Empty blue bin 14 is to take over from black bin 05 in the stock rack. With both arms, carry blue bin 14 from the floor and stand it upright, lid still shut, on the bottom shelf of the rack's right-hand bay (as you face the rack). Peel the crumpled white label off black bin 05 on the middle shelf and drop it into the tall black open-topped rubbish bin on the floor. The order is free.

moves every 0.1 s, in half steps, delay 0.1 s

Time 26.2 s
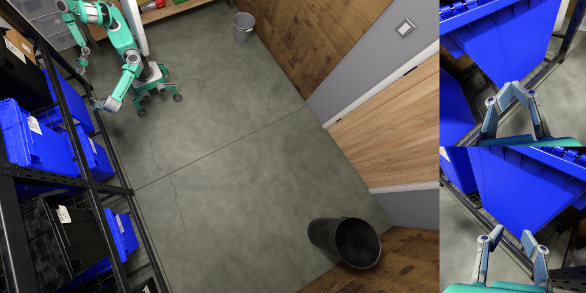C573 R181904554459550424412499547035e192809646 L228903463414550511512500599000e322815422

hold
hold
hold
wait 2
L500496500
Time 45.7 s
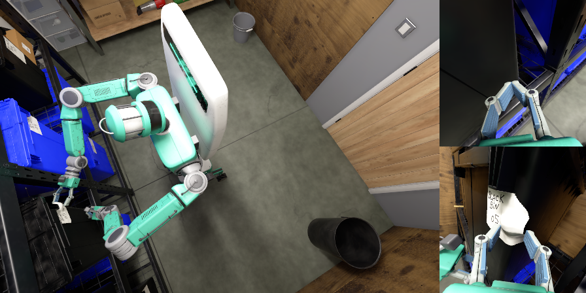C573 R305767255480504402402499520043e325723382 L315812242413550504505500600000e410718215

R529492492499500497490
R531490484499500497461
R529492479
R525490477
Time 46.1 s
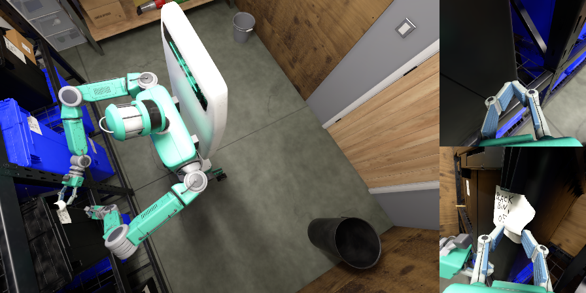C573 R311767254481505402402499519025e326721379 L315811242413550504505500600000e410718216

R515492483
R524492492
R528492494
R526492498
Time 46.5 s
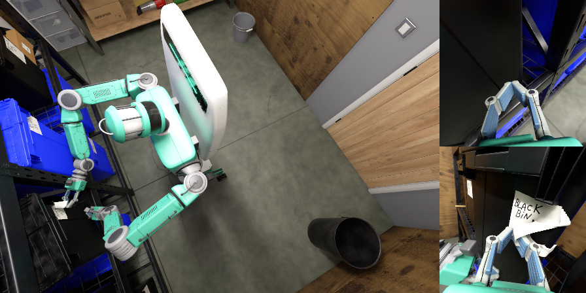C573 R314767250479504402402498521002e327719376 L315812242413550505505500600000e410718216

hold
hold
hold
R525490499494498495500 L498496499
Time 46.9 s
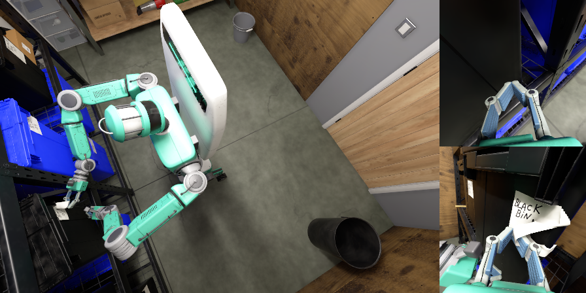C573 R315767250479504402402498521002e327719375 L315812242413550504505500600000e410718216

R537490498492496494500 L494494495
R541488503 L492494494
R537488512 L494494495
R533488515 L493496496
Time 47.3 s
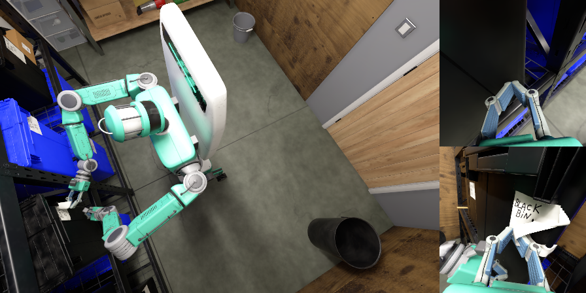C573 R319767250479503402402499521002e327719375 L313812240414550505505500600000e410718216

R538488513 L486494493
R545488514 L484494492
R549488514
R550490516
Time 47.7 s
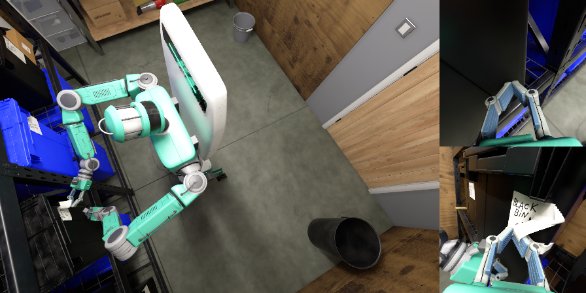C573 R320767252477502403403499523002e327718376 L315812241414550506506500600000e411718215

R548490516498492495500 L478494486
R548492516
R542498515
R545498514
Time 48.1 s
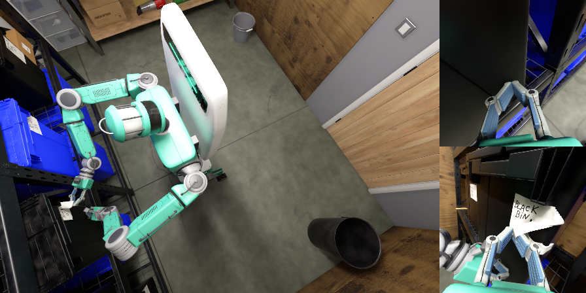C573 R322766253477502403403499523002e327717376 L315812241414550506507500600000e411718215

R548498516
R552498517
R554498518
R554498518
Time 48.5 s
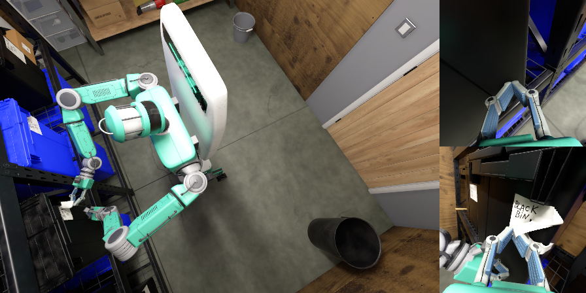C573 R322766253476501403403499524002e327717376 L315812241414550506507500600000e411718215

R554498518
R554498518
R555498519
R554500521
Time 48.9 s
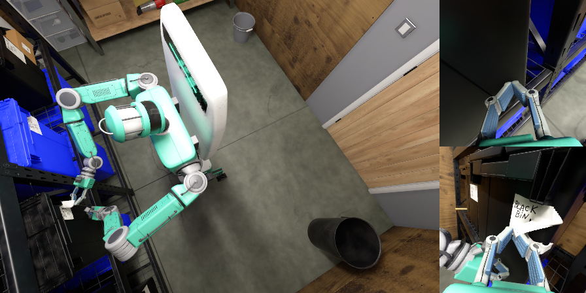C573 R326766254477502403403501523001e327716377 L315812242414551506507500600000e410718215

R511498517
R504500505
R507498504
R505498503
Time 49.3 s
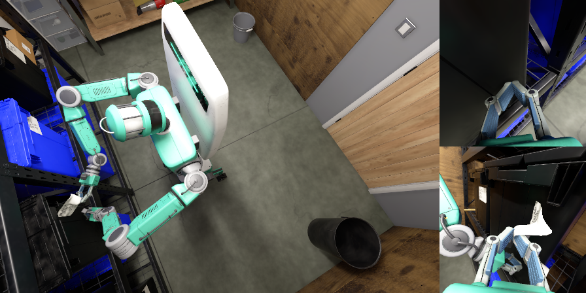C573 R331766257480502402402502520001e326716378 L313811240413550505506500600000e410719216

hold
hold
hold
hold
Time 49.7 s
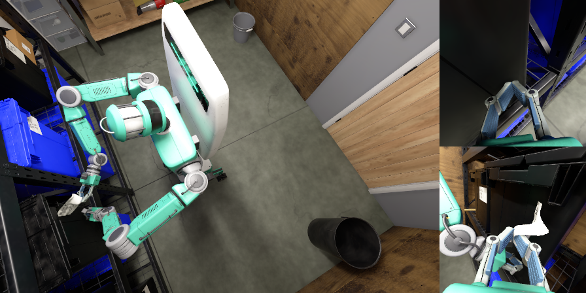C573 R331766257480502402402502520001e326716378 L313811240413550505506500600000e410719216

R500498500
hold
R500498500
hold
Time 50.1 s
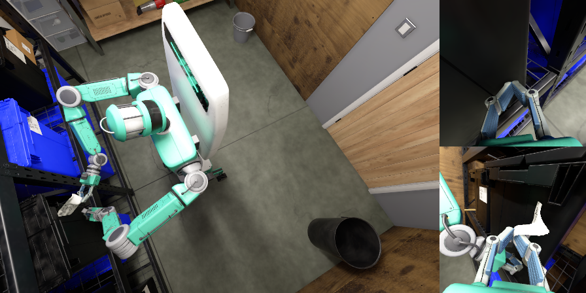C573 R331766257480502402402502520001e326716378 L313811240413550505506500600000e410719216

R500498500
R500500504 L497498496
R494506529503506499500 L513502496
R491514558508510497500e491492540 L538508497
